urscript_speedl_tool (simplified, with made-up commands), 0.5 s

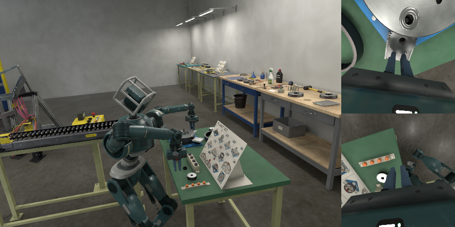R -13 682 1154, 0 100 1, -99 0 -16, 14. L 141 749 1935, 1 100 1, -82 1 57, 14. Base. Camera 819, -2 29 96, 100 8 0

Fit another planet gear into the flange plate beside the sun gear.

right: speedl(in_tool([0.000, 0.000, 0.000, 0.00, 0.00, 0.00]), a=5)
right: rq_move(223)
left: speedl(in_tool([0.077, -0.001, -0.001, 0.00, 0.00, 0.00]), a=5)
left: rq_move(222)
set_base([0.000, 0.000, 0.000])
